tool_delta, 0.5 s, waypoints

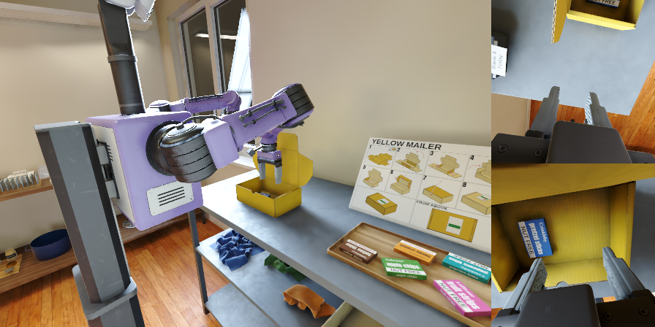R 78 344 946, 0 100 1, 67 1 -75, 79. L -59 223 1192, 4 100 -4, -77 0 -64, 38. Base. Camera 469, -2 27 96, 100 8 0

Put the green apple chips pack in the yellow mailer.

R478707502499499487515 L500500500 B500500500
